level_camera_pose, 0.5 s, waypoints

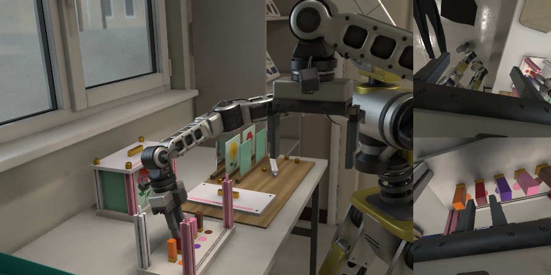R -96 538 980, 24 97 -10, 40 0 92, 26. L 157 213 617, 0 100 0, -86 0 51, 110. Base. Camera 626, -1 28 96, 100 4 0
R476634495524597490540500592026 L539553404500600500414500551110 B500500500

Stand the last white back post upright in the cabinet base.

R480611503523597493532500595032
